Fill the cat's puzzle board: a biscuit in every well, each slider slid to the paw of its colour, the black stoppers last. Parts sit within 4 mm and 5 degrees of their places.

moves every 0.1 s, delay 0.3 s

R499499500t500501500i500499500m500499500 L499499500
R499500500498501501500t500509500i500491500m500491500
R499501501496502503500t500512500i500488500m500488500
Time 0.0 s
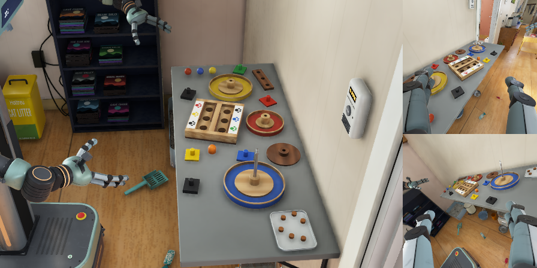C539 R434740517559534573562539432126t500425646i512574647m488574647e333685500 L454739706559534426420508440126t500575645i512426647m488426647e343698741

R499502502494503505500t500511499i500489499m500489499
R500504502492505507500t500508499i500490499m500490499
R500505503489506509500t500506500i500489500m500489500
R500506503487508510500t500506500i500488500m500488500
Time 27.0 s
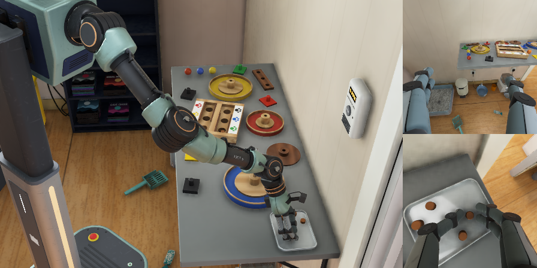C539 R571798500537588470466483408020t500481646i512519647m488518646e484702505 L397754728594534501498508400126t500575645i512426647m488426647e301713662

Rt500505500i500495500m500496500
Rt500505500i500495500m500496500
R499498499t500505500i500495500m500496500
Rt500505500i500495500m500496500
Rt500501500i500495500m500501500
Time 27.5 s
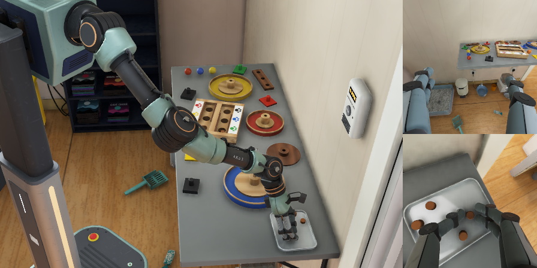C539 R571798500537588470466483408015t500484646i512516647m488516646e484702506 L397754728594534501498508400126t500575645i512426647m488426647e301714662

Rt500499500i500495500
Ri500494500
Rt500503499i500499499m500498499
Rt500506498i500499499m500496499
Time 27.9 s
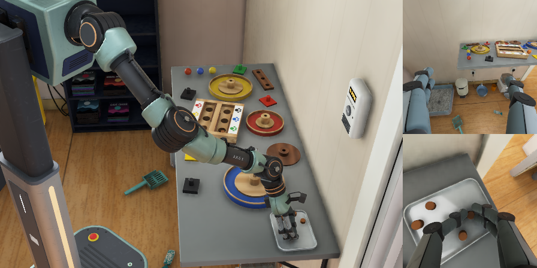C539 R571797500537588470466483408008t500487646i512510647m488515647e484702505 L397754728594534501498508400126t500575645i512426647m488426647e301713662

hold
hold
R500489500t500502499m500495499
R500479502
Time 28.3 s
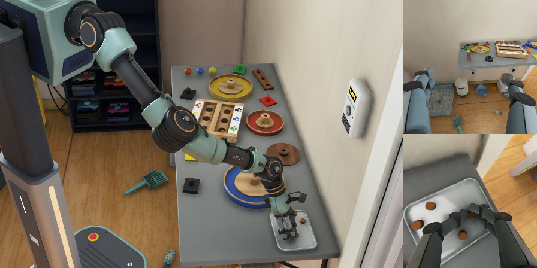C539 R571797500537588470466483408006t500488646i512507646m488515646e484702505 L397754728594534501498508400126t500575645i512426647m488426647e301714662

R499470510500498500500
R497466521501497500500
R496465534501496500500
R495468543501495500500
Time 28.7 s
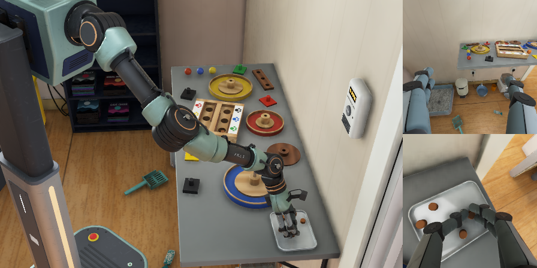C539 R571792501537588470466483408005t500489645i512507646m488515647e485695501 L397754728594534501498508400126t500575645i512426647m488426647e301713662

R495471550501495500500
R495474551501494500500
R495477553501494500500
R495479552502494499500
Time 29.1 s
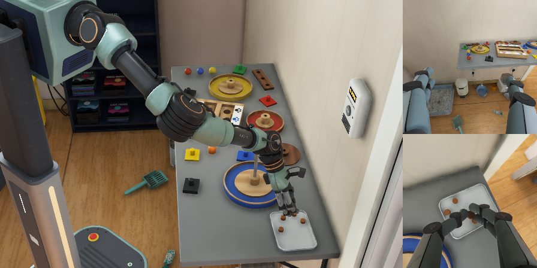C539 R570780513539588473471484406005t500489645i512507646m488515647e489684498 L397754728594534501498508400126t500575645i512426647m488426647e301714662

R494480552502494499500
R493480552502493500500
R491482554502493500500
R489484553502494499500
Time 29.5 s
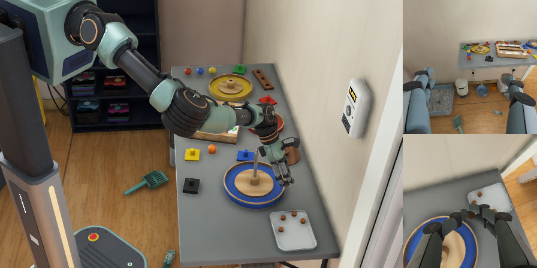C539 R569771535542588477479485403005t500489645i512507646m488515647e491684500 L397754728594534501498508400126t500575645i512426647m488426647e301713662

R486486553503493499500
R483489552505493499500
R477497547507492499500
R471504542509492499500
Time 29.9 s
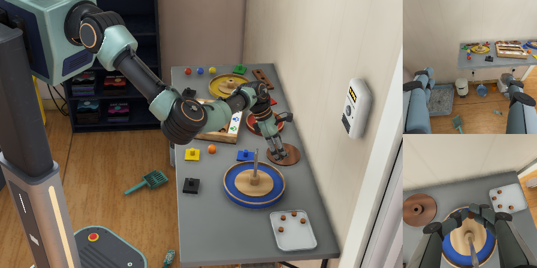C539 R565763560545588485489489401005t500489645i512507646m488515647e489700509 L397754728594534501498508400126t500575645i512426647m488426647e301713662

R468511531510493498500
R468516521511494498500
R471518513510495498500
R477516508508496499500
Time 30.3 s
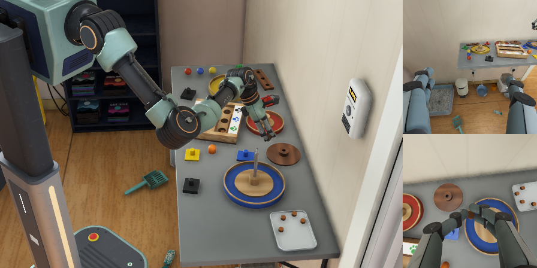C539 R557762578547588496498497400005t500489645i512507646m488515647e485708514 L397754728594534501498508400126t500575645i512426647m488426647e301713662

R484512504506497499500
R489509502505498500500
R494505501
R497501500501499500500
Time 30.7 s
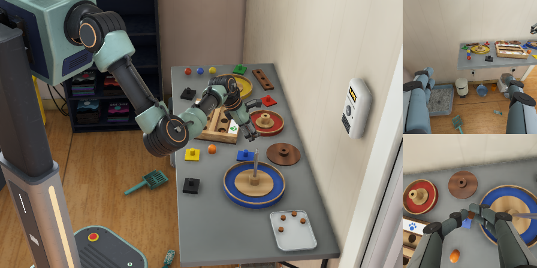C539 R546769585549586511506510401005t500489645i512507646m488515647e477712510 L397754728594534501498508400126t500575645i512426647m488426647e301713662

hold
hold
hold
hold
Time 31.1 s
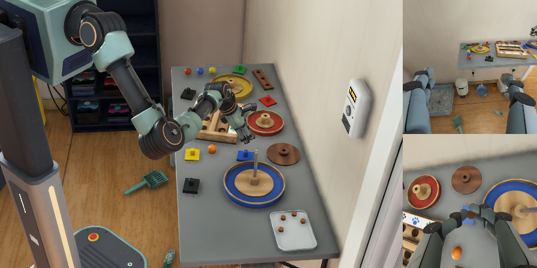C539 R543771586549586516508514401005t500489645i512507646m488515647e475712508 L397754728594534501498508400126t500575645i512426647m488426647e301713662

R500500498
hold
hold
R500499499
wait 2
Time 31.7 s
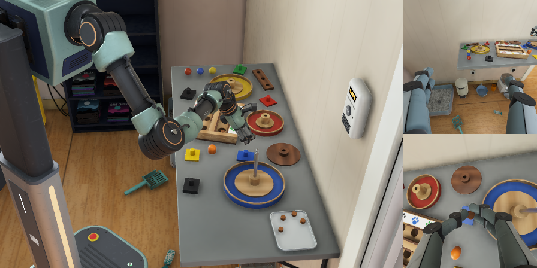C539 R543772586549586516508514401005t500489645i512507646m488515647e475712508 L397754728594534501498508400126t500575645i512426647m488426647e301713662

B496501502
B484505509
B468509518
B455512525
B452513527
B457512524
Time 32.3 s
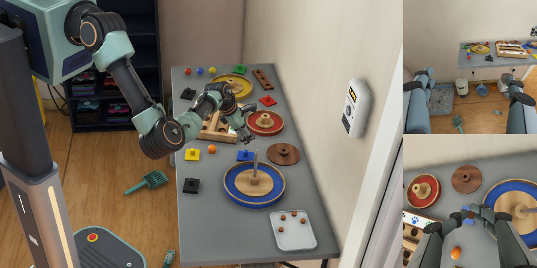C539 R542772587548586516509514401005t500489645i512507646m488515647e474712508 L395755728594534502499508400126t500575645i512426647m488426647e299713660

B473508516
hold
hold
hold
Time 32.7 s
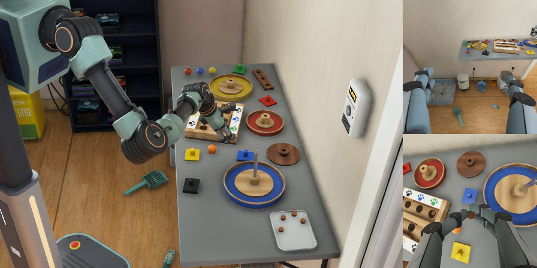C539 R523770585548585520516514402005t500489645i512507646m488515647e463711503 L366754715594533509506508401126t500575645i512426647m488426647e277713643

hold
hold
hold
hold
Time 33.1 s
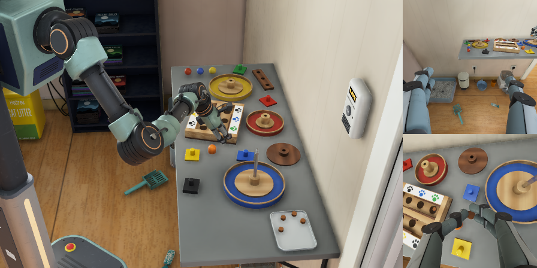C539 R524772588547586520517514402005t500489645i512507646m488515647e461712504 L365754716594534510507508401126t500575645i512426647m488426647e275714641

hold
hold
hold
R496501508499499500500
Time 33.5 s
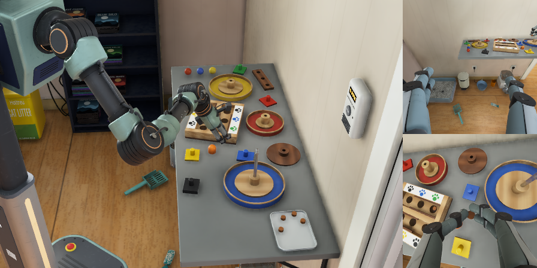C539 R522771586547586521517514403005t500489645i512507646m488515647e462711503 L363754714594534510507508401126t500575645i512426647m488426647e274713641

R491501516498499499500
R486503526496498499500
R483505535494497499500
R481507544493497499500
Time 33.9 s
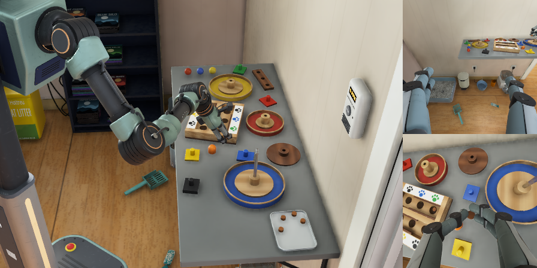C539 R523772588547586520517513402005t500489645i512507646m488515647e461713505 L364754715594534510507508401126t500575645i512426647m488426647e275714641

R479507549492497499500
R478507550491496499500
R478508548491496499500
R480509543491497499500
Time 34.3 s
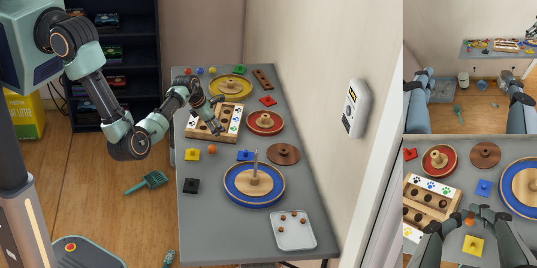C539 R517774602547587516521506402005t500489645i512507646m488515647e449728524 L364754715594534510507508401126t500575645i512426647m488426647e275713641

R483511535493498499500
R487514526495498499500
R492517516497498500500
R496516508498499500500
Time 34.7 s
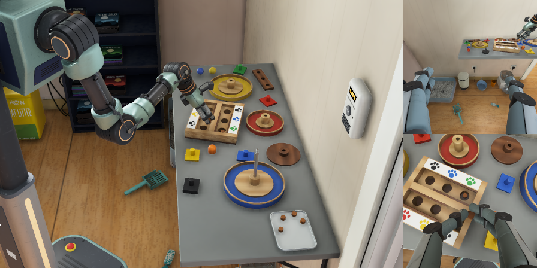C539 R508778621548588507526493404005t500489645i512507646m488515647e436734552 L364754715594534510507508401126t500575645i512426647m488426647e275713641

R499513502
R500507499
hold
hold
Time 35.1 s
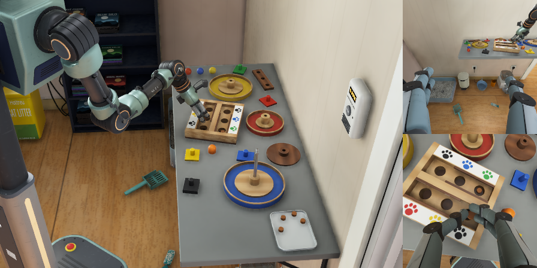C539 R504784630548588502528487405005t500489645i512507646m488515647e432732562 L364754715594534510507508401126t500575645i512426647m488426647e275713641

hold
hold
R500506499
R500512499
R500513499
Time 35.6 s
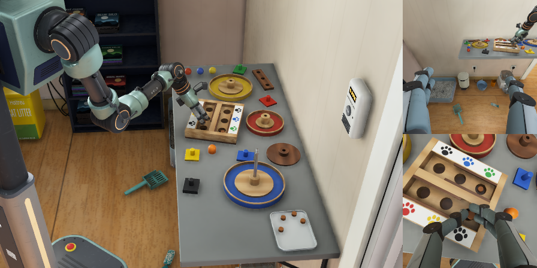C539 R504786630548588502528487405005t500489645i512507646m488515647e432732563 L364754715594534510507508401126t500575645i512426647m488426647e275713641

R500509499
R500505499
hold
hold
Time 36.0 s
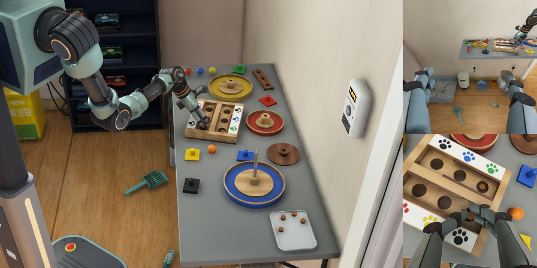C539 R504791630548588502528487405005t500489645i512507646m488515647e432732563 L364754715594534510507508401126t500575645i512426647m488426647e275713641

hold
Rt500501500m500498499
Rt500500501m500499500
Rt500498500i500502500m500502500
Rt500497499i500503500m500503500
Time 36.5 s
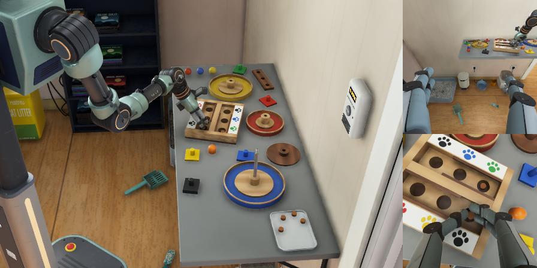C539 R504792630548588502528487405005t500489645i512507646m488515647e432732563 L364754715594534510507508401126t500575645i512426647m488426647e275713641

Rt500496499i500505500m500504500
Rt500495500i500509500m500505500
Rt500496500i500508500m500501499
hold
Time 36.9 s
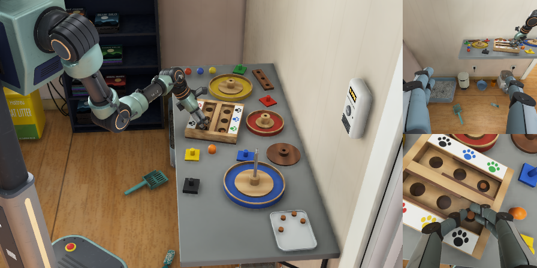C539 R504792630548588502528487405010t500486645i512508646m488517647e432732563 L364754715594534510507508401126t500575645i512426647m488426647e275713641

Ri500503501m500498500
Rt500499500
hold
hold
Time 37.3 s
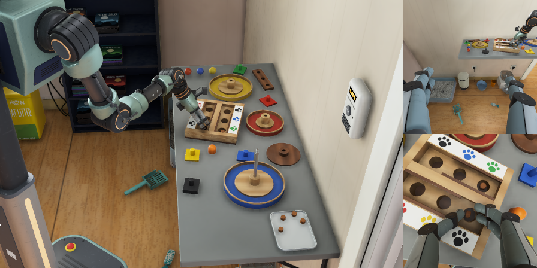C539 R504792630548588502528487405019t500482645i512516646m488519646e432732563 L364754715594534510507508401126t500575645i512426647m488426647e275713641

R501489498i500501500
R503478497m500501500
R513471491501501501500
R523471483501502501500
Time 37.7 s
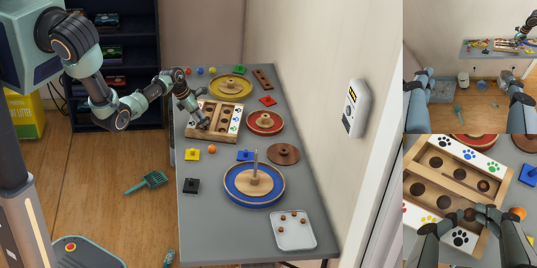C539 R504791630548588502528487405020t500481645i512518647m488518647e432732563 L364754715594534510507508401126t500575645i512426647m488426647e275713641

R535473474502503502500
R542477468502503502500
R546482466503503502500
R547485464503504502500
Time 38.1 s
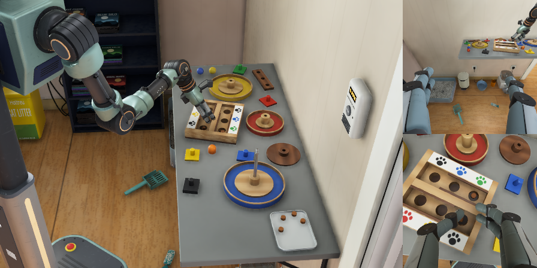C539 R511780626547588503526489404021t500481645i512518647m488519647e436732560 L364754715594534510507508401126t500575645i512426647m488426647e275713641

R547488463502504503500
R546490462502504503500
R545491461502505502500
R544492460502505502500
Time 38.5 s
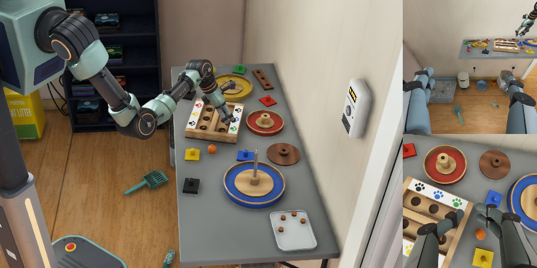C539 R529773612545589504522493403021t500481645i512518647m488519647e453728548 L364754715594534510507508401126t500575645i512426647m488426647e275713641

R542493459501505502500
R540494457501506502500
R538495454501507503500
R534497453500508502500
